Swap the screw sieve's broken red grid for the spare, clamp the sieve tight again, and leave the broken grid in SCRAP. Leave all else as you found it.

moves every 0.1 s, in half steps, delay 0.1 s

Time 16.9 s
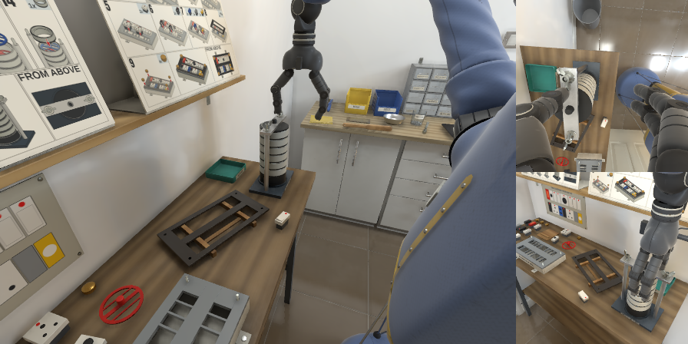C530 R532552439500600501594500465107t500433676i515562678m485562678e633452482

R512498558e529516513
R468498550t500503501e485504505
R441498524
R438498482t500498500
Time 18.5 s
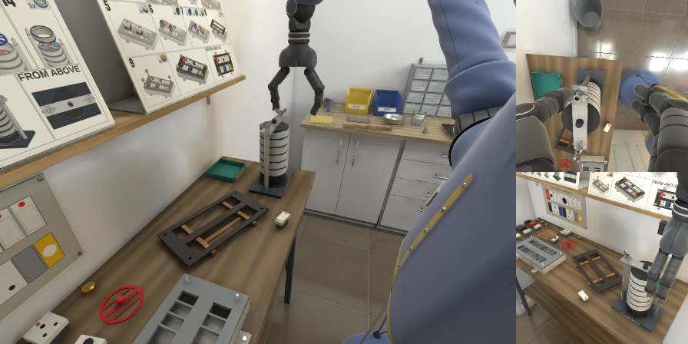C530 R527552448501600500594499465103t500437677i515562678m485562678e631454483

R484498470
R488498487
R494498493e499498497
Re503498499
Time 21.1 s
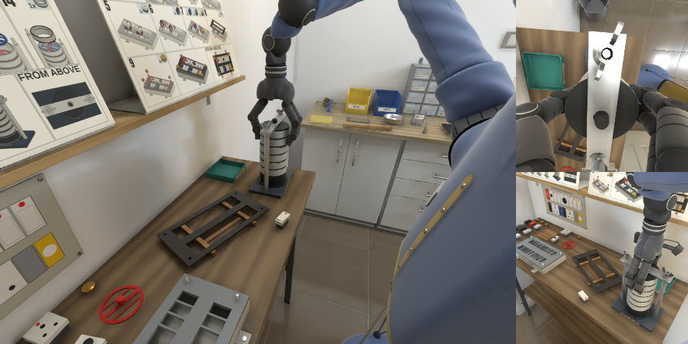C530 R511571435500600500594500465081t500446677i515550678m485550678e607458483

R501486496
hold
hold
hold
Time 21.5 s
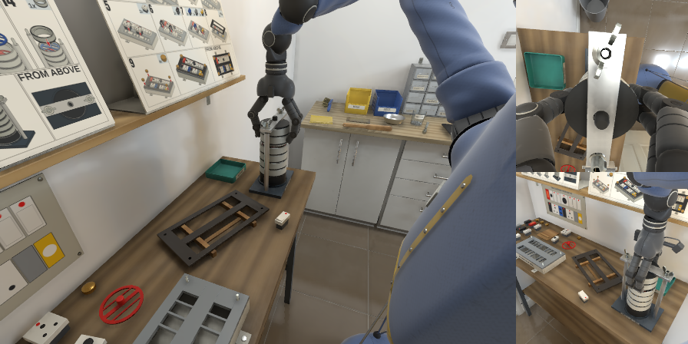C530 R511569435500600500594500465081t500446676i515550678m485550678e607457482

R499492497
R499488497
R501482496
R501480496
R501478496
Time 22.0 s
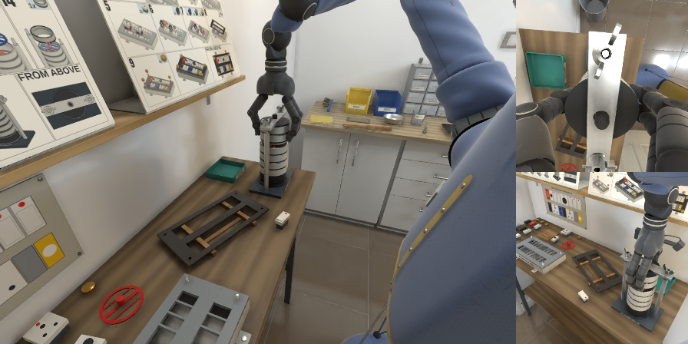C530 R511567435500600500594500465081t500446676i515550678m485550678e608456482

R504476495e509490493
R520472486500496500500e524486492
R542470474500490500500
R568476458500488500500
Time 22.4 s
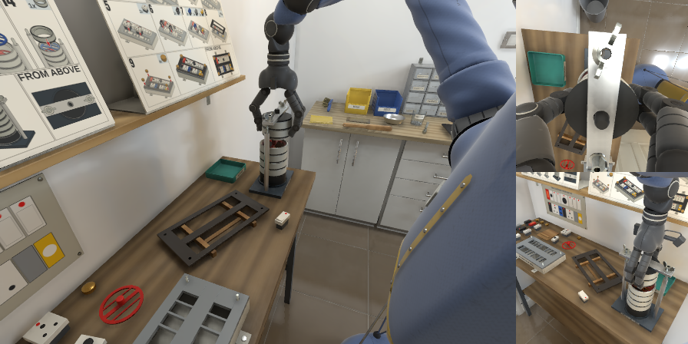C530 R514563433500600500594500467081t500446676i515549678m485550678e611454480

R580486443500488500500e550496504
R575500424500488500500e531492497
R555510408501486498500e502490490
R523522397499484497500e462490483
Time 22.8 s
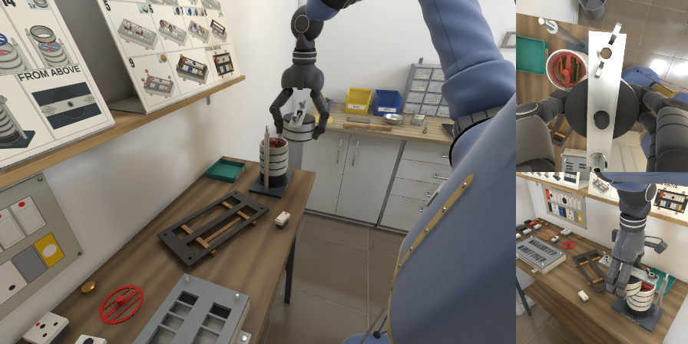C530 R529562420499600501597501476081t500447676i515550678m485550678e620452480

R496534395499482497500e428492476
R473542404498484499500e406496472
R461550408498484499500e395502468
R453552411498484499500e388508463
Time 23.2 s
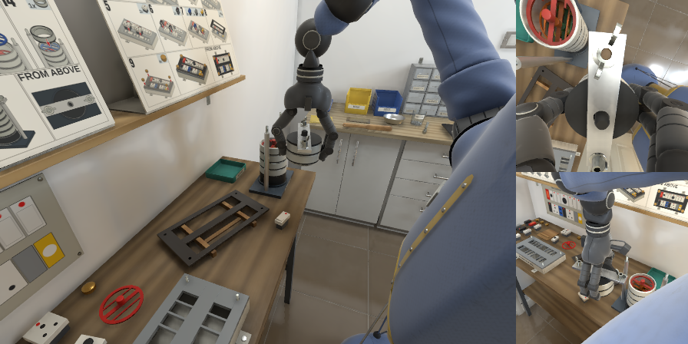C530 R527570400500600501599500487081t500447676i515550678m485550678e606449473

R450554412498484499500e387512458
R450552414497486501500e389514455
R448552413497486501500e388518450
R447554415497486501500e392524447
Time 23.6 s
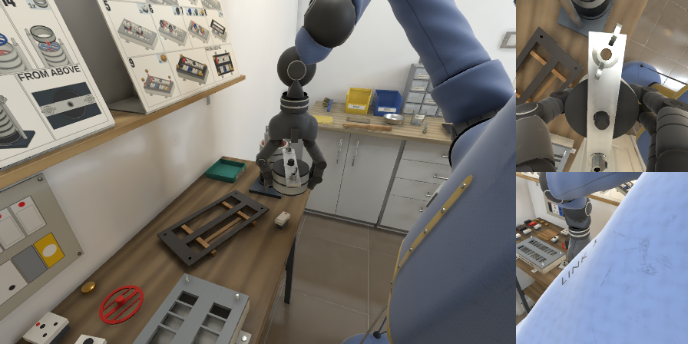C530 R517581383500600501600500498081t500447676i515550678m485550678e582450463

R448556413497484501500e393528444
R447556415497484501500e397530439
R449556416499486502500e402532436
R453558422499488502500e410538439
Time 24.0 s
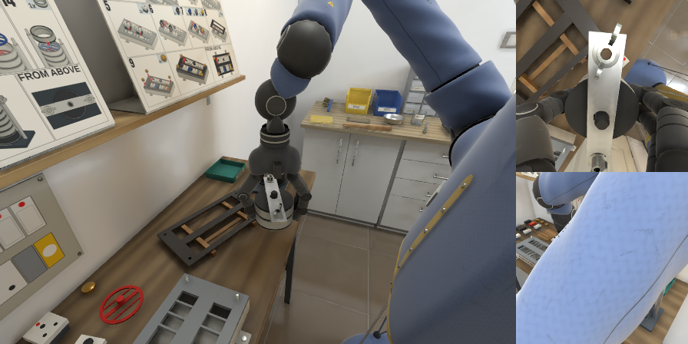C530 R506593366501600501600499509081t500447676i515550678m485550678e559454449

R460556433499490502500e421538448
R474552458499492502500e442536467
R487546478e460532487
R497528492e480520501
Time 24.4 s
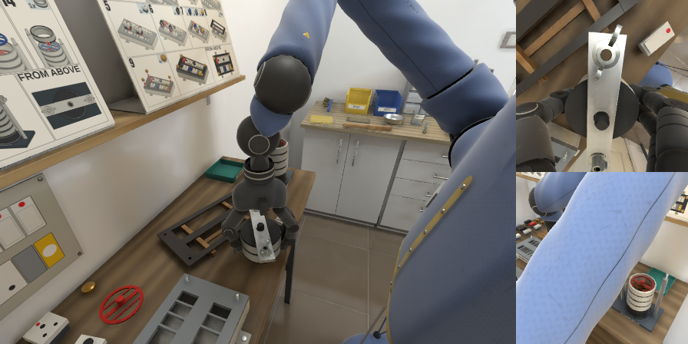C530 R499605354501600501599499516081t500447676i515550678m485550678e543461437

R499512497e490510505
R499502497e496506505
R499502497t500511499i500491499m500490499e498504506
Rt500504500i500497500m500497500e500502504
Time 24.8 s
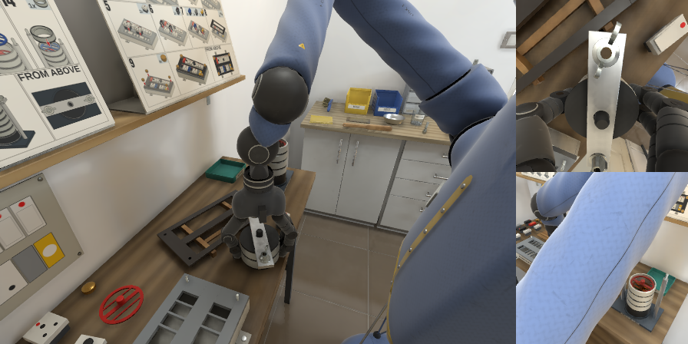C530 R499608354500600501599500516081t500447676i515550678m485550678e539464436

R501496498t500499500i500501500m500501500
R501486496t500498500i500502500m500502500
R501474496t500497500i500503500m500503500
R501450498t500496500i500504500m500504500
R501430498t500501500i500496500m500496500e542464508
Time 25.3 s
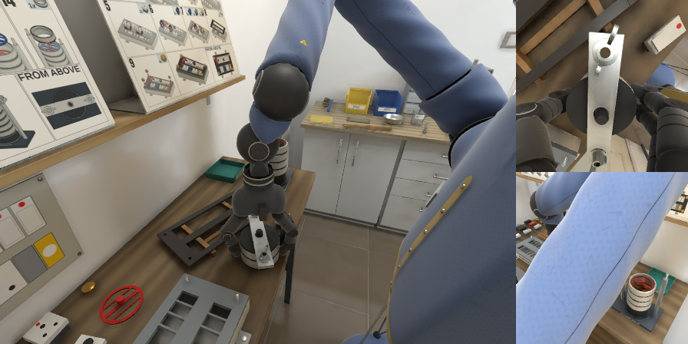C530 R499606354500600501599500516086t500444676i515552678m485552678e541462437

R499420497t500501500i500488500m500488500e547458505
R500424496500500500500t500501500i500488500m500488500e543464504
R499454497i500488500m500488500e526478506
R501484498t500499500i500488500m500488500
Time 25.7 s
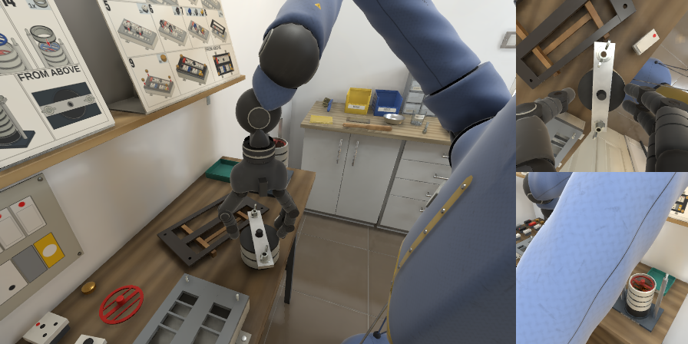C530 R499591354499600500599500516079t500443676i515544678m485545678e550454438

Ri500488500m500488500
Ri500487500m500488500
Ri500487500m500488500
Ri500488500m500488500
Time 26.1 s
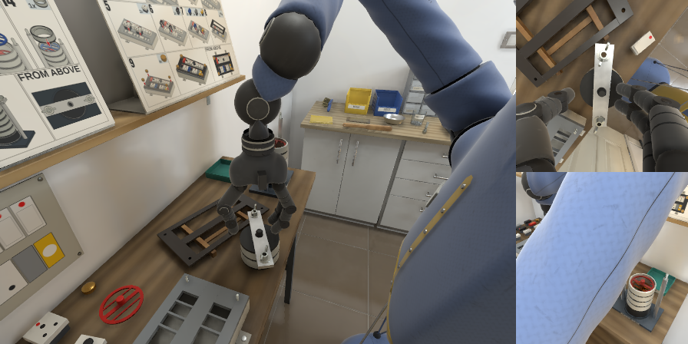C530 R499589354500600500599500516066t500443676i515531678m485532678e551453437

Rt500506500i500498499m500498499
Rt500513500i500496498m500496498
Rt500508500i500498500m500497500
Rt500512500m500497501
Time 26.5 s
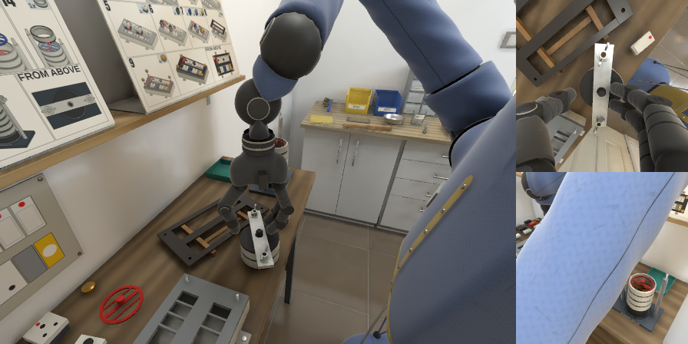C530 R499589354500600500599500516053t500448677i515522678m485523677e551453437

Rt500512500m500497501
Rt500512500
Rt500512500
Rt500512500
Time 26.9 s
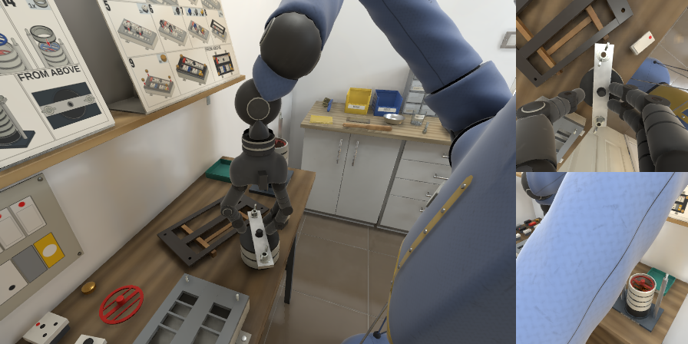C530 R499589354500600500599500516035t500462677i515520678m485520678e551453437

Rt500512500
Rt500505500i500499500m500499500
Rt500504498i500495498m500495498
R503494499t500504500i500499500m500500501
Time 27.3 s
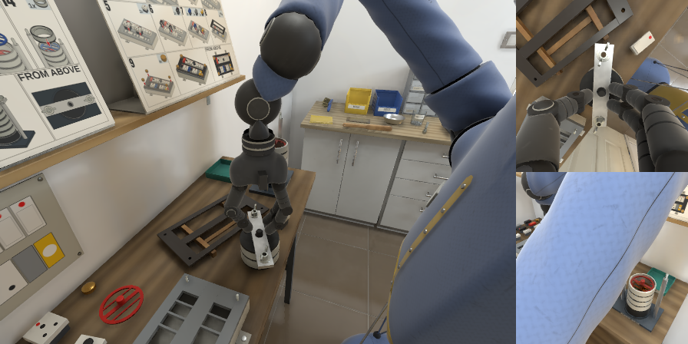C530 R499589354500600500599500516022t500474677i515520678m485519678e551453437

R507474509496506500500t500504499i500498499m500498499
R515454523491512501500t500508498i500495499m500496499
R532448551489518500500t500502500i500502500m500502500
R548456575488520498500t500501500i500499500m500499500e591506608
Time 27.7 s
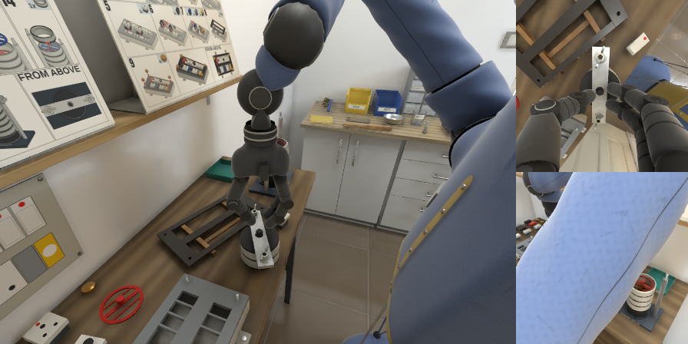C530 R500584356499600497599501512015t500479675i515516677m485516677e556453443

R557464586486520497500t500498502i500504501m500504501e603516617
R560470588486520497500e606524614
R562474588489520496500e611532612
R563478587489520496500e615536602
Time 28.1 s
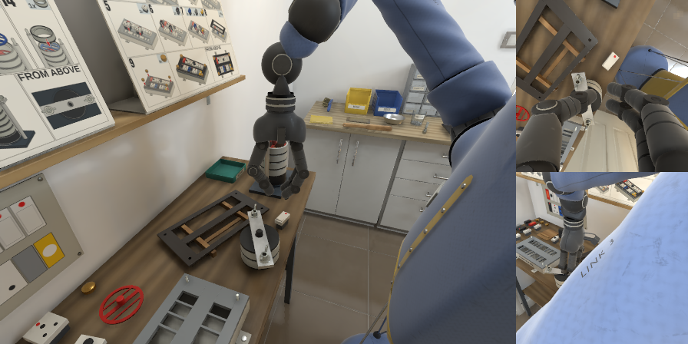C530 R511577374499599488600501497016t500479676i515518678m485518678e577455467

R561478586489520496500e620540594
R558476589487520495500e627544588
R556476593488518493500e630552580
R549476594488518493500e625556570
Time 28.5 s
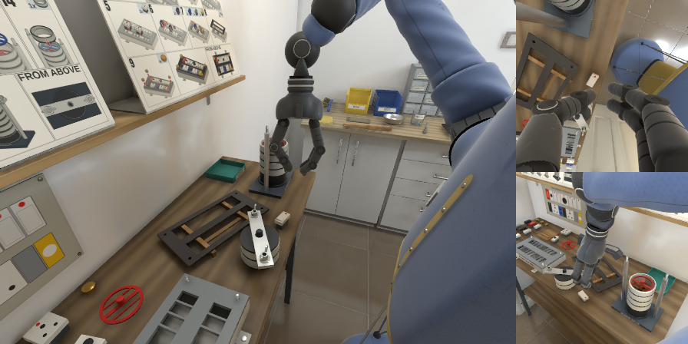C530 R524572392499598478598497483017t500479677i515519678m485519678e603463487

R524474597486518492500e603554555
R494474598487518490500e568544539
R458478591488514487500e518526520
R432480581489510485500e477510504
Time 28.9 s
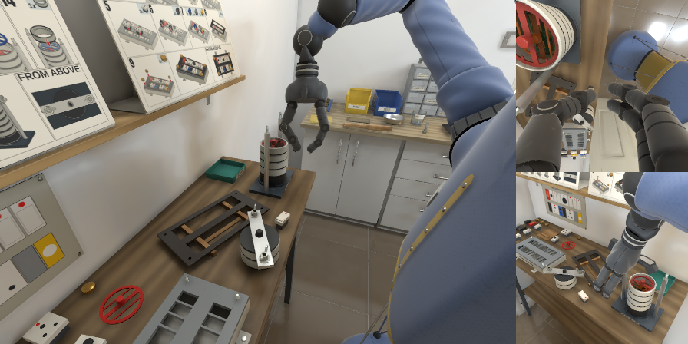C530 R530567413500595467595490471017t500479677i515519678m485519678e625474499

R416482573491508486500e449498493
R419488565492508486500e440494489
R436500550494506489500e447498492
R455512532496504494500
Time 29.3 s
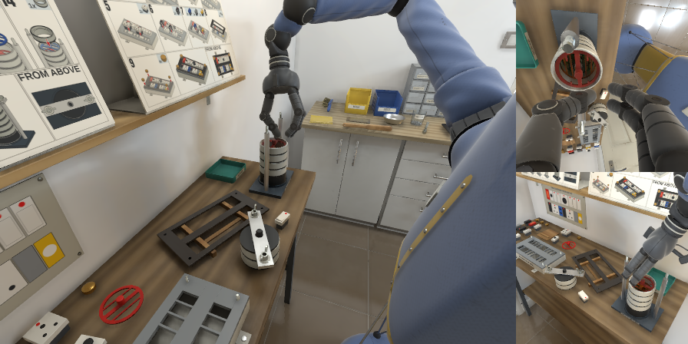C530 R516564429507591459591477466017t500479677i515519678m485519678e618475499

R477512515
hold
hold
hold
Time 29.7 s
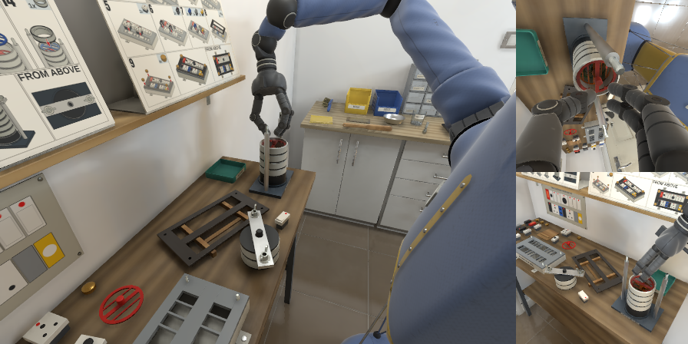C530 R510566434509590456590474465017t500479677i515519678m485519678e613476499

hold
hold
R499510497
R499522497
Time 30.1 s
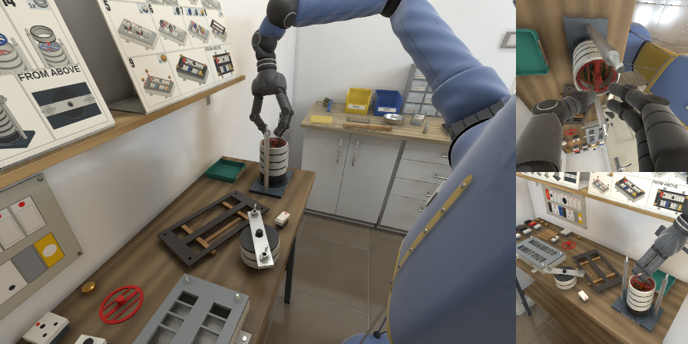C530 R510566434509590457590474465017t500479677i515519678m485519678e612476499

R501526498
R501520498t500504500i500496500m500497500
R501514498t500505500m500496500
R501508498t500505500i500495500
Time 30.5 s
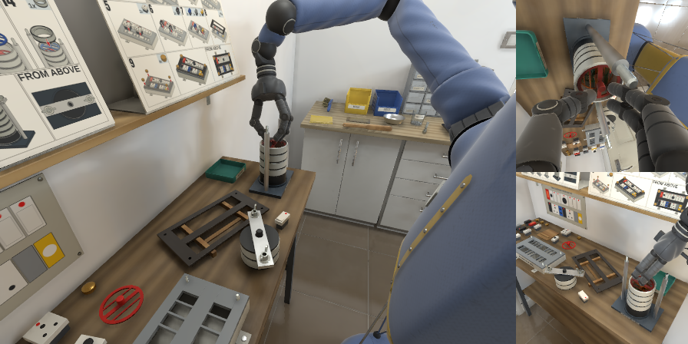C530 R510571434509590457590474465016t500480677i515518678m485519678e611478500

R501504496t500502499i500499500m500499500
R501502496t500504498i500497499m500497499
Rt500505498i500496499m500496499
hold
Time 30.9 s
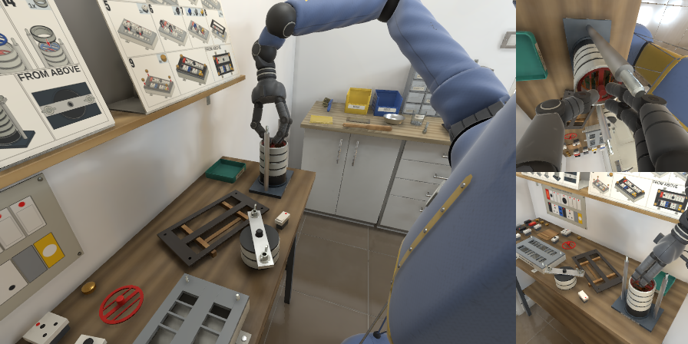C530 R510573434509590457590474465008t500484676i515515678m485515678e611479501

hold
Ri500495498
hold
hold
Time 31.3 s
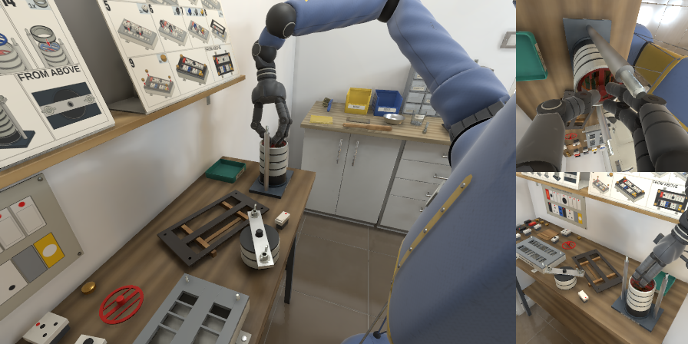C530 R510573434509590457590474465005t500486676i515515678m485512677e611479501

R499492497
R501486498
R501480496
R501474496
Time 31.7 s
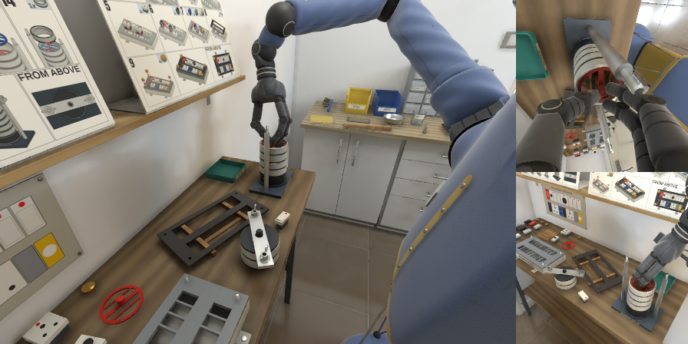C530 R510572434509590457590474465005t500486676i515514678m485512677e611479500

R499472497e504484491
R499474497
R500480496
hold
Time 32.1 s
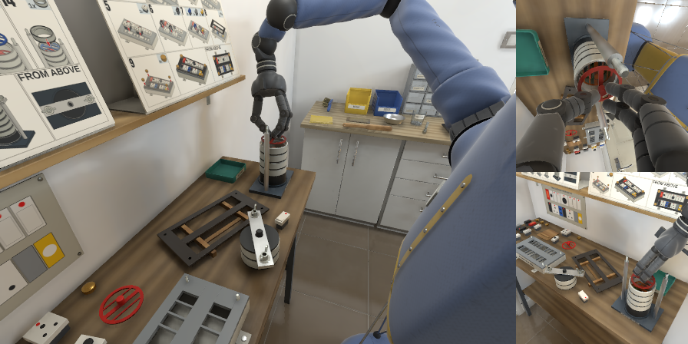C530 R510567434509590457590474465005t500486676i515514678m485512677e612476499

hold
R501498498
hold
R499494497503506499500
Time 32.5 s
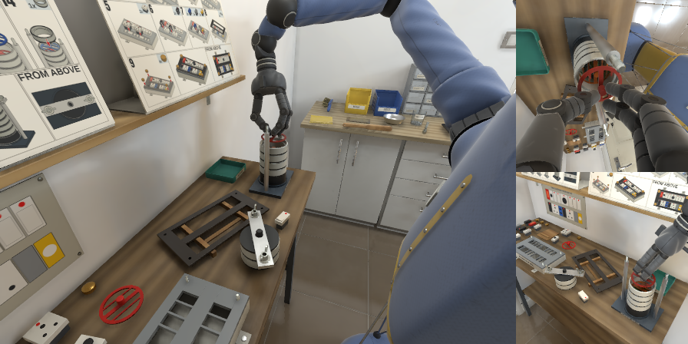C530 R510566434509590457590474465005t500486676i515514678m485512677e612475498

R497488497508518497500
R487484499512530496500
R473486503517542496500
R463490507517550496500e490494494
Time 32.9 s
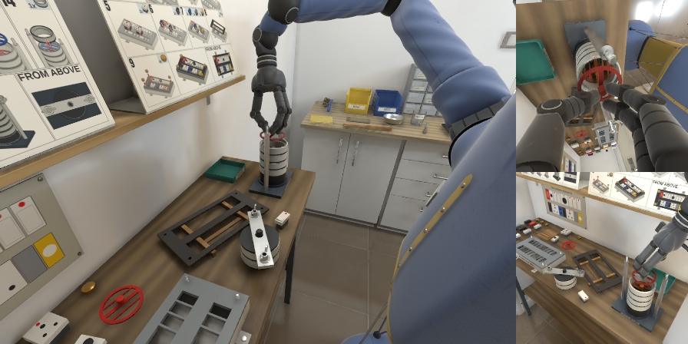C530 R508564435504592461583475450005t500486676i515514678m485512677e613475498

R458494507517552496500e484492492
R460496508516552498500e485496494
R465498508515552499500e489498496
R471498508513554501500e496502500
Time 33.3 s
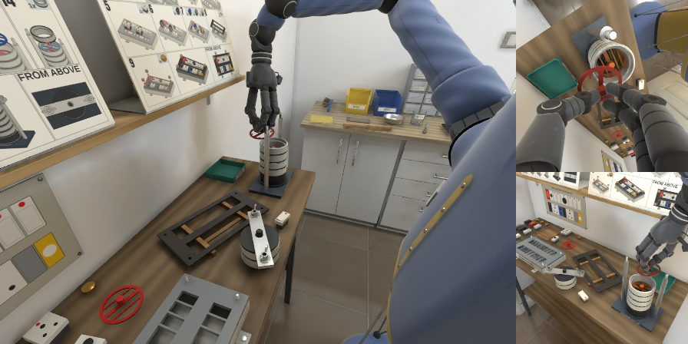C530 R499563437495596472557480420005t500486676i515514678m485512677e609473496

R476498508512554502500e497502501
R476500508511552504500e497502501
R474502507510554508500e496502500
R471506508509554510500
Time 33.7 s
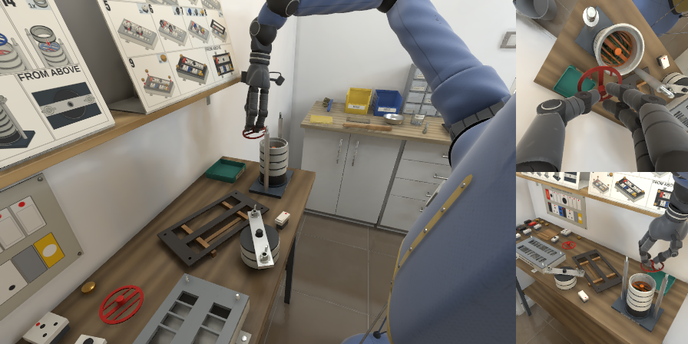C530 R493564440484597484522487403005t500486676i515514678m485512677e608473495

R471510508507554509500
R471518508505554510500
R471528508504554512500e481512504
R474538511502554511500e478514502
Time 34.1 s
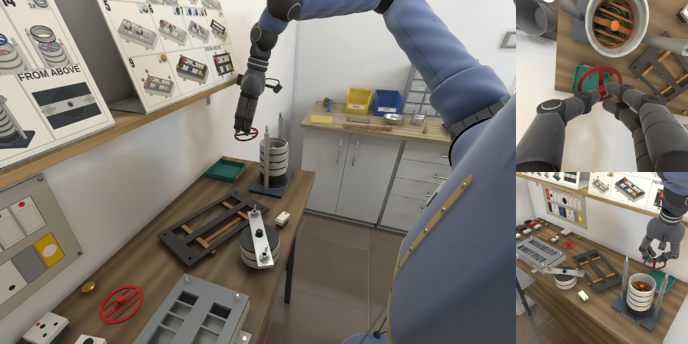C530 R486567443474596496483492402005t500486676i515514678m485512677e605473496

R474544511500554511500e473518504
R473550513498554510500e464524505
R472554513498552510500e458524503
R470556512498554512500e454526502
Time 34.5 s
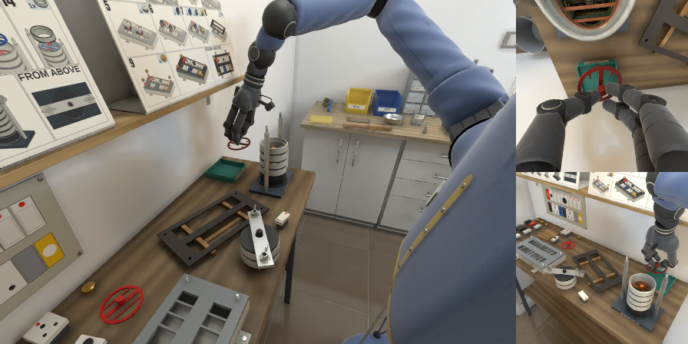C530 R480577446468594507448489416005t500486676i515514678m485512677e599476495

R469556514498554512500e451528500
R468554516498552512500e449528498
R466554515497552514500e449530498
R470558512496548516500e449534499
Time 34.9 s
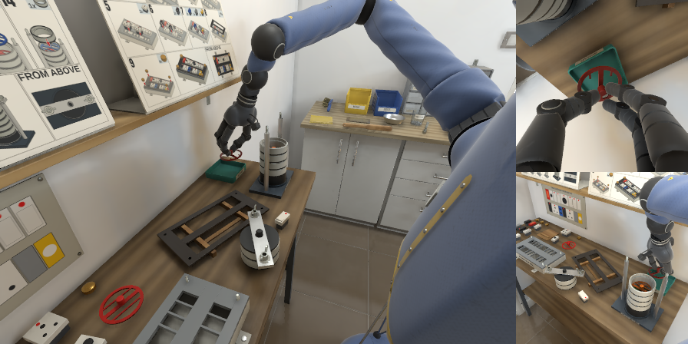C530 R473590450465592518421481442005t500486676i515514678m485512677e588481495

R476562508499538514500e452536501
R485564505500524511500e462538504
R496556500500510504500e474536507
R501538498e486528509
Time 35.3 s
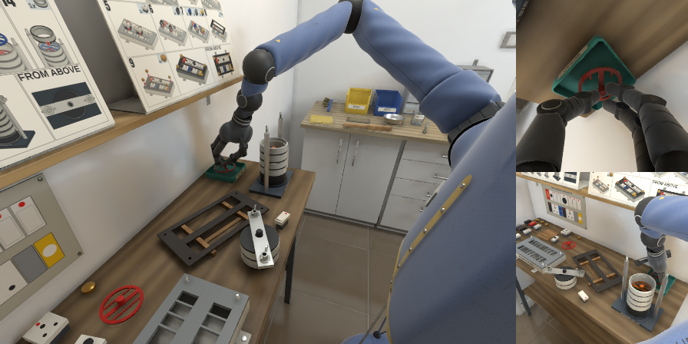C530 R468603452463589525411474463004t500486676i515514678m485512677e578487494

R503522497t500501500m500501500e495520509
Ri500498499
R501496498t500501500i500500501m500499500
R499494497t500499500i500502500m500501500
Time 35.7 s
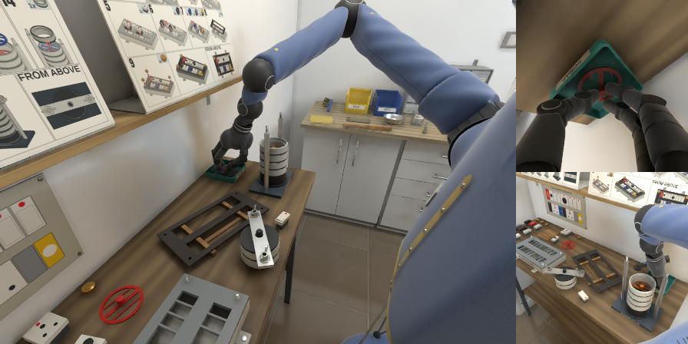C530 R469607452463589525411474463005t500486676i515514678m485512677e576491495

R499494497t500497500i500503500m500503500
R501490498t500496499i500503499m500504500
R501486498t500497500
R501478496t500497500i500502500m500503501
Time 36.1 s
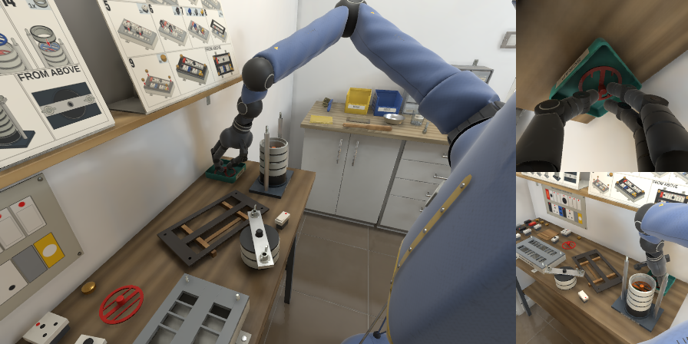C530 R468606453463589525411474463011t500483676i515517678m485515677e576490495

R501466496m500503501
R501462498t500498501m500503501
R501470498
R501484498
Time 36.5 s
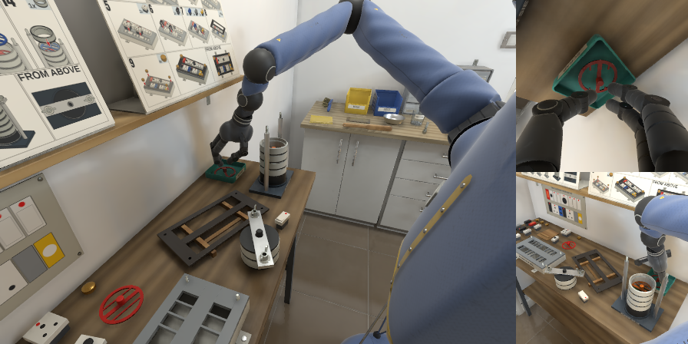C530 R469600452463589525411473463015t500480676i515518678m485518678e578488494

R499492497m500501500
hold
hold
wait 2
R496488481501492498500e500492496
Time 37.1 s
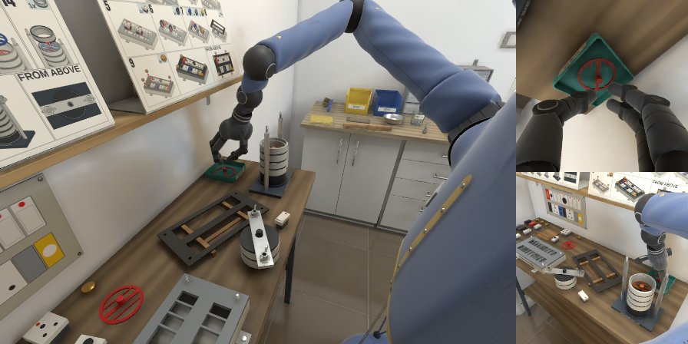C530 R468599452463589525411474463016t500480677i515518678m485519678e579487494

R489480461500482496500e495490492
R481482433500476496500e477492482
R475494411500476496500e456496474
R470500396500474496500e443496465
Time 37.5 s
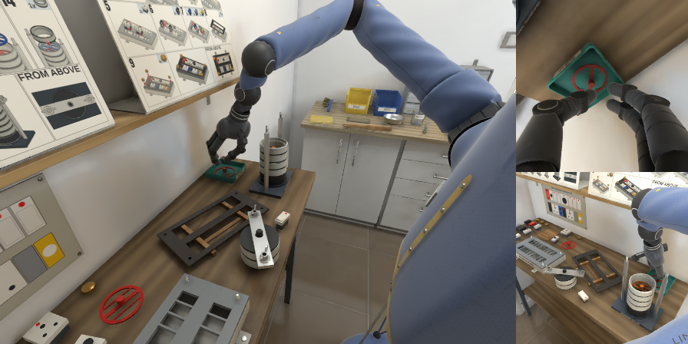C530 R466597445462590521415475454016t500480677i515518678m485519678e576485491

R468500395500476496500e443498465
R471498399499476497500e445500464
R470498396499476497500e446500462
R470498394499476497500e445502459
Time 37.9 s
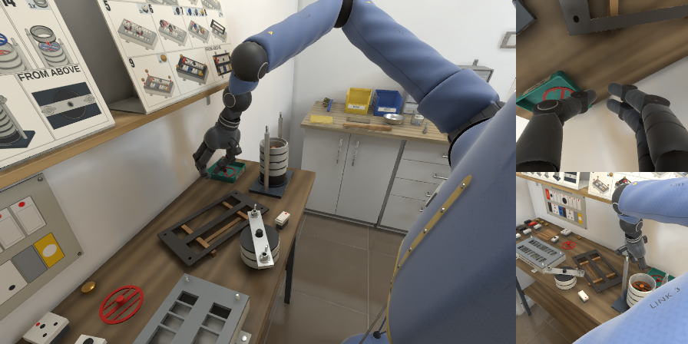C530 R460597424462591514424478439016t500480677i515518678m485519678e564483483

R470500394498476499500e447504460
R471498399498476499500e449504459
R471500397498476499500e448506458
R470500394498476499500e447508454
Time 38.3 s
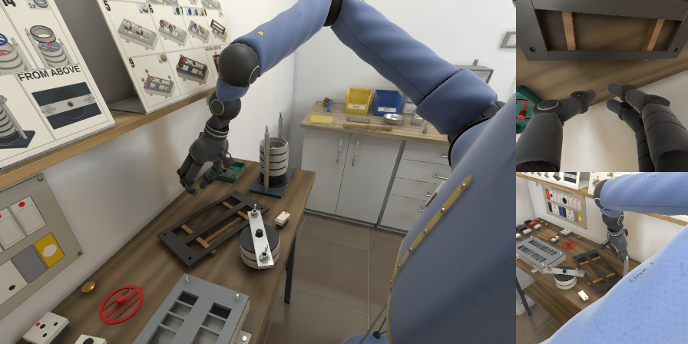C530 R453597402462592507435479427016t500480677i515518678m485519678e552482472

R470500396497476501500e449510454
R469500398497476501500e452510453
R470498396499476502500e450510451
R471500397499476502500e453512450
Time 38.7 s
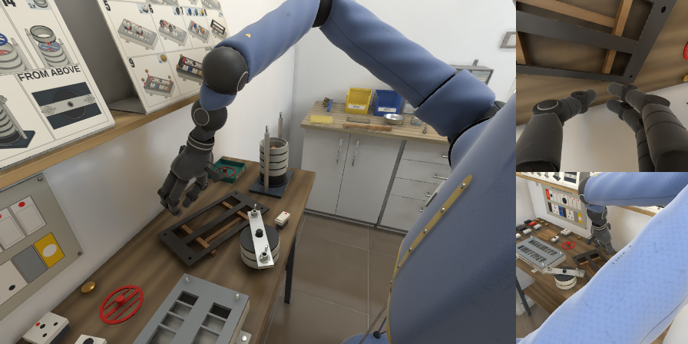C530 R446598380461592500448478417016t500480677i515518678m485519678e541482461

R471502397497476501500e455514450
R471500397497476503500e456516448
R470500396499478504500e456516448
R470500396499476504500e457518445
